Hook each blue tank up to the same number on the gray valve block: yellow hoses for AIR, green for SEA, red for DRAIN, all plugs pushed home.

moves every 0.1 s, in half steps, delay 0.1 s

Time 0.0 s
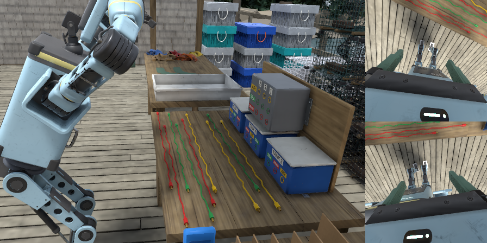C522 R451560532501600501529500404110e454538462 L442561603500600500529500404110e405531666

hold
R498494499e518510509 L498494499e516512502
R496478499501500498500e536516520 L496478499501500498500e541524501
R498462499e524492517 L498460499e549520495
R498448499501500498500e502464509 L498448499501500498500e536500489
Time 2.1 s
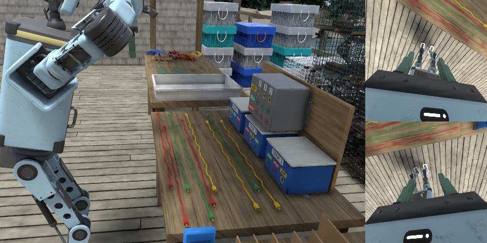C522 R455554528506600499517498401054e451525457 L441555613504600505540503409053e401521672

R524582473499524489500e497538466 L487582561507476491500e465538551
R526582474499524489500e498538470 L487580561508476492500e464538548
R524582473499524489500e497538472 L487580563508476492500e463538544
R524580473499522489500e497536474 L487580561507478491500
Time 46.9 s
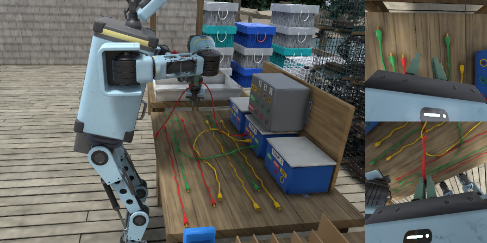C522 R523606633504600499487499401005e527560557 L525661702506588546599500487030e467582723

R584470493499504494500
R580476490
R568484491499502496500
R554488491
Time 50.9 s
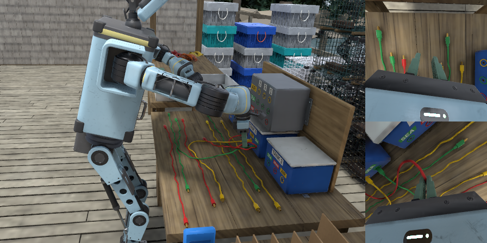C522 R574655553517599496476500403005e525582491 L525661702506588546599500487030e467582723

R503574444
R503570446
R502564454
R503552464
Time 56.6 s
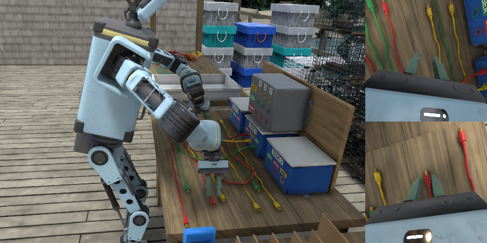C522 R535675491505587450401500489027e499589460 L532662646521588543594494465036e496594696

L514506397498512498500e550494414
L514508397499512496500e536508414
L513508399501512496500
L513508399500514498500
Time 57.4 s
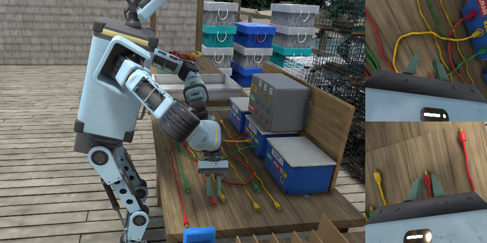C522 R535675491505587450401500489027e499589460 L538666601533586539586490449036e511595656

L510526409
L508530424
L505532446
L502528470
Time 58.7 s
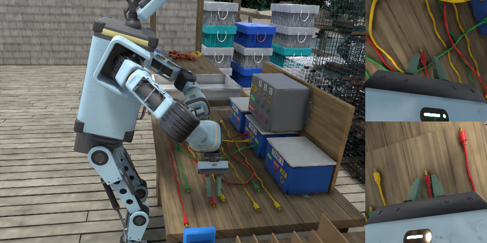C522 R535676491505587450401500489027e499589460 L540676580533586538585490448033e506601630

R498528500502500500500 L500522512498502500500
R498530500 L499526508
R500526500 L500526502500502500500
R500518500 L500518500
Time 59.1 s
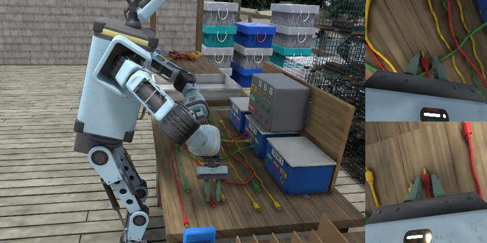C522 R535682491505587451401500489027e499591462 L540681582534586537584489447033e506603631

R500512500 L500510498
L499508492
L498506488
L498504488
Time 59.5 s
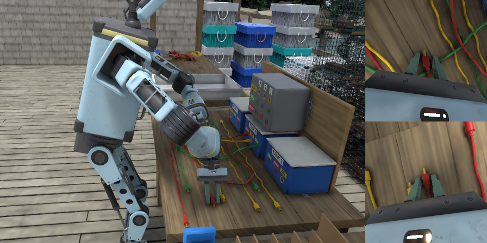C522 R535684491505587451401500490027e499593463 L540684581534586537584490447033e504604630

L499504490
hold
hold
hold
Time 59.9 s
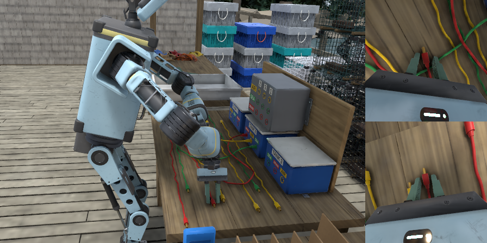C522 R535684491505587451401500490027e499593463 L540684580534586537584490447033e504605627

R500504500500500500473 L500500498498500500467
hold
hold
hold
hold
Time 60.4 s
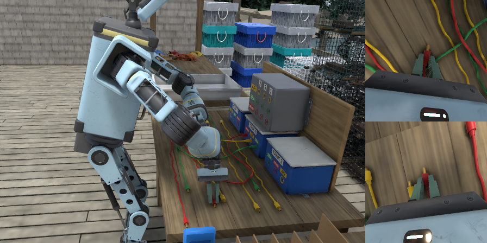C522 R535684491506587451401501489014e500593463 L540684579534586537584489447014e504605628

hold
hold
hold
L502486502
L501466506502502500500
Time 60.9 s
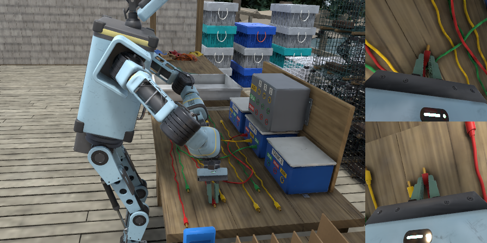C522 R535684491506587451401501489014e500593463 L540684580534587537584489447014e504605628

L502440512502512500500
L507418521502524502500
L510408528504532503500e536446565
L516406534506536503500
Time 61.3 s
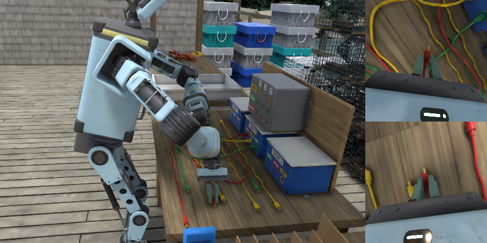C522 R535684491506587451401501489014e500593463 L541669583538586533576490436014e509597635

L519410541505536505500
L524412546503536504500
L532420551504538503500
L542428552504538503500
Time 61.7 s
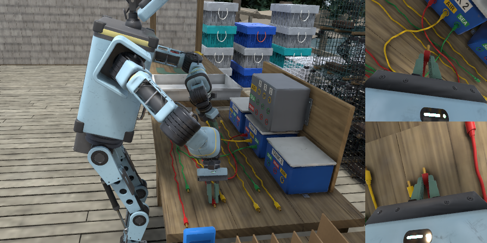C522 R535684491506587451401501489014e500593463 L545649593544586523555494417014e515583652

L556438552504536503500
L568452551503536504500
L581472547503536504500
L589488544504536503500
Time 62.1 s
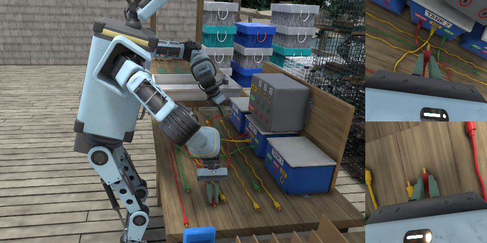C522 R535684491506587451401501489014e500593463 L558637604547587513530498405014e515570668

L592498538504526501500
L593502532502512500500
L582504523500504500500
L566504517
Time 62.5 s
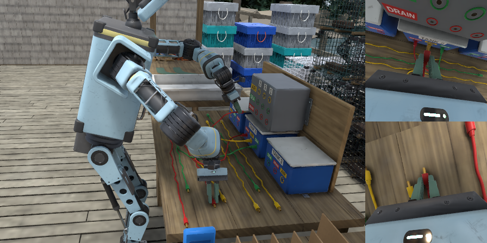C522 R535684491506587451401501489014e500593463 L579637612548588507515500401014e514568673

L543504510
L526504503
hold
L504500501
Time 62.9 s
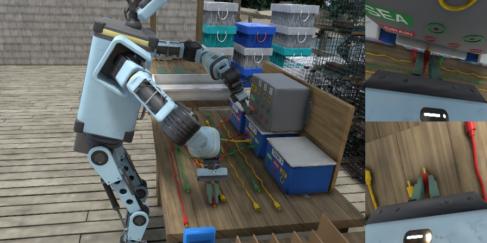C522 R535684491506587451401501489014e500593463 L587637614548587507514500401014e515570670

L500500500
hold
hold
hold
L506500501500502500500
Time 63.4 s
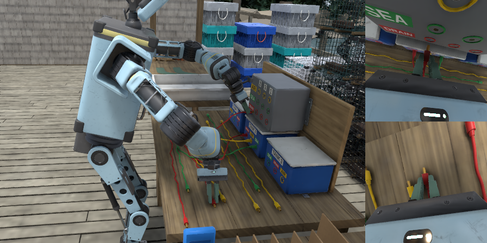C522 R535684491506587451401501489014e500593463 L587637614548587507514500401014e515570669

L512500502
L514502500
L514500502500500498500
L514500502
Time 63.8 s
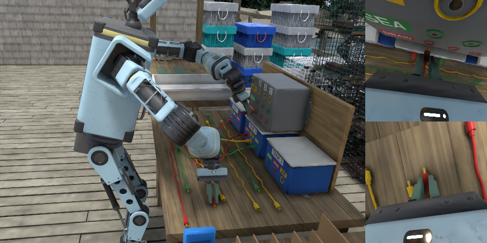C522 R535684491506587451401501489014e500593463 L590638615548587506513500401014e515570669

L514500502
L514500500
L514500500
L518500502
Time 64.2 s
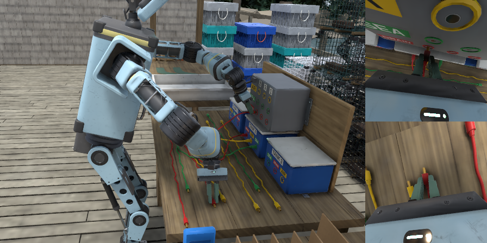C522 R535684491506587451401501489014e500593463 L592638615548587506514500401014e515571667

L524500505
L527500506
L531498508
L539498509
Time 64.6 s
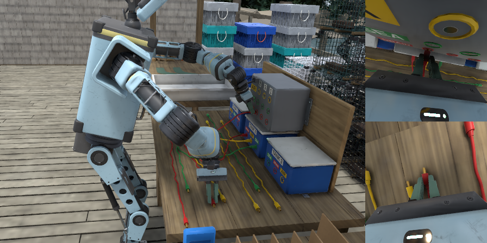C522 R534684491506587451401501489014e500593463 L594638615547588506513500401014e515571665

L547500510
L539500509
L535496509
hold
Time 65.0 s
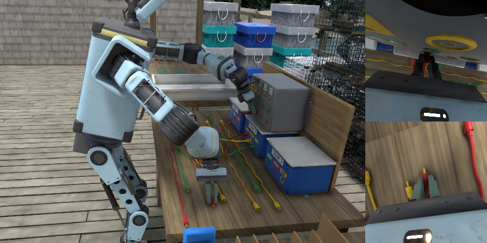C522 R534684491506587451401501489014e500593463 L595638615545589506513500401014e516572663

hold
L535496509
L529496508
L516498504
L506498501
L500498500
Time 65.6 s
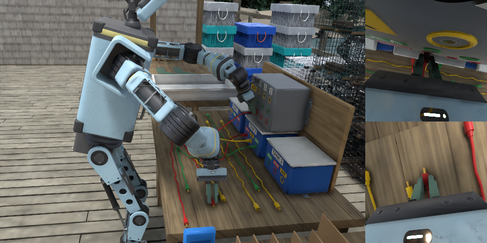C522 R535684491505587451401500490014e500593462 L595638615547588506513500401014e516572664

L496498497
hold
hold
L496498497500500500517
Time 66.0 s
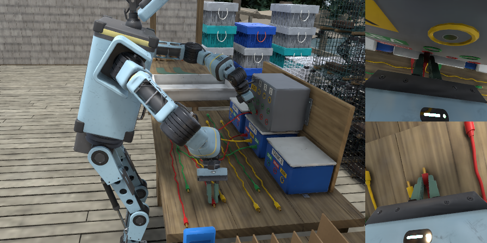C522 R535684491505587451401500490014e500593462 L595638615549587506513500401014e516571665

hold
hold
hold
L500500502
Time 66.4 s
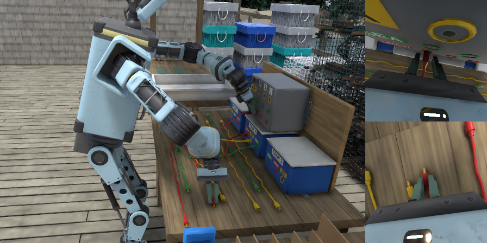C522 R535684491506587451401500490014e500593463 L595638615549587506513500401031e515571665

L492490501
L478476501
L451466508
L427466517500498500497
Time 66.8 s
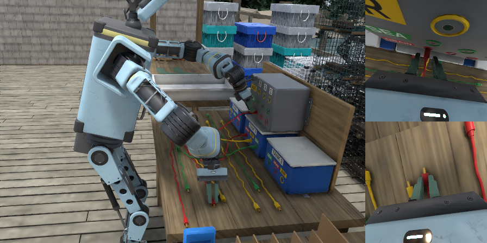C522 R535684491506587451401500490014e500593462 L591634616549587506513500401031e515570668

L416478525500490500500
L413492531500482502500
L419504536500472502500
L424510540502466502500
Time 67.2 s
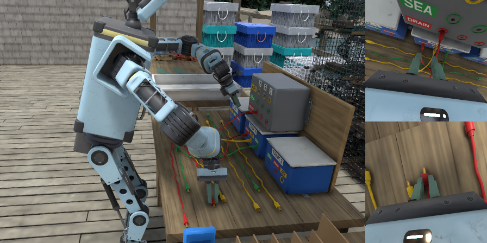C522 R535684491506587451401500490014e500593463 L573630622548587511523499403028e511565681

L431514545502462500500
L435518550500460500500
L439522552500462500500
L440524557500462502500
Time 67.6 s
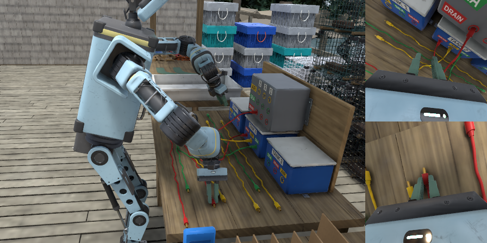C522 R535684491506587451401500490014e500593462 L557634632544587524549499413028e508566688

L442524559500462502500
L446524557502462500500
L448526560502462500500
L448528560500462502500
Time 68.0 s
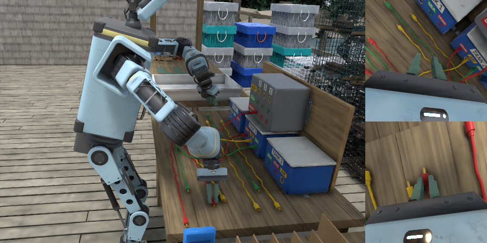C522 R535684491506587451401500490014e500593462 L545639645535587536572500431028e503569695

L449526562500462500500
L449528562500462500500
L451528562502464500500
L454528560502464502500
